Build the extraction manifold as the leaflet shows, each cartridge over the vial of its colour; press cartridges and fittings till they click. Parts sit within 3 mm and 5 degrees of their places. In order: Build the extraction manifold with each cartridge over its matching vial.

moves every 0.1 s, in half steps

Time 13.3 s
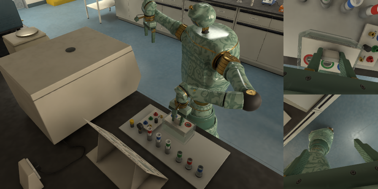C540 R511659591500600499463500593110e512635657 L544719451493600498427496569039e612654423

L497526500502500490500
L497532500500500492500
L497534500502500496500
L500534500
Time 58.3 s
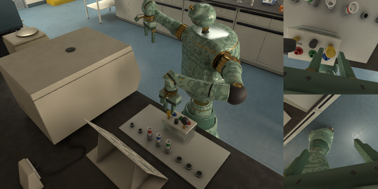C540 R511659591500600499463500593110e512634657 L532704459500600500428500569036e597647426

L447456473500500500508
L426486462
L418516456
L425546458
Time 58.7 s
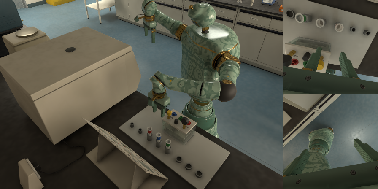C540 R511659591500600499463500593110e512634657 L518701451501600501428500569044e587645429

L436566464
L449570471
L463562480
L481536488
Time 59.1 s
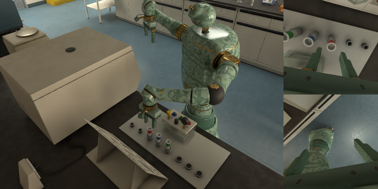C540 R511659591500600499463500593110e512634657 L506716445501600501428500569044e577653433

L494512497
hold
hold
hold
hold
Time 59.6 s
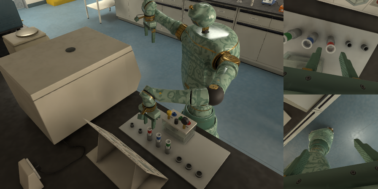C540 R511659591500600499463500593110e512634657 L506717444500600500428500569044e577654433

L500500500
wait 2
L500514500
L500530500499500499500
L501538499
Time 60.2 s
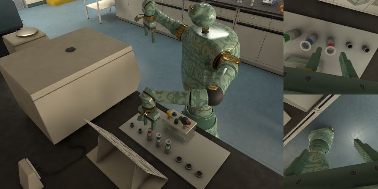C540 R511659591500600499463500593110e512634657 L506720444501600500428501569044e576656433

L503538500
L501532501
L501526501
L500514500
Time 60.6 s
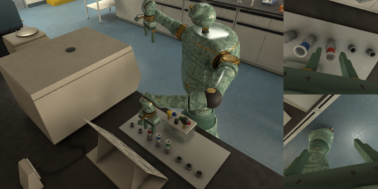C540 R511659591500600499463500593110e512634657 L506727444501600500428501569044e576659433

hold
L500500500
L501500501500500500468
hold
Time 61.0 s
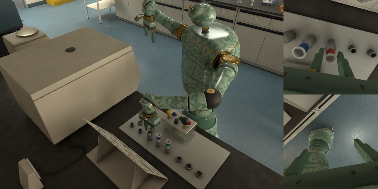C540 R511659591500600499463500593110e512634657 L506728444501600500428501569027e576660433

hold
L500500500
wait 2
L501476499
L503450500
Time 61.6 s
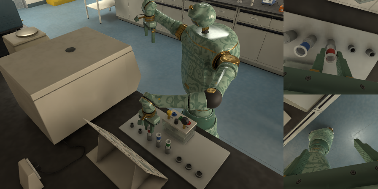C540 R511659591500600500463500593110e512634657 L506725444501600500428501569027e576659433

L504436502
L507432502
L528426504e529454490
L551420505
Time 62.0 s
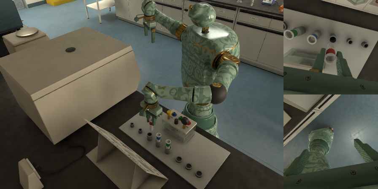C540 R511659591500600499463500593110e512634657 L510710445500600499428501569027e579651432

L563418507500500500500
L566418507
L568420508
L573424508
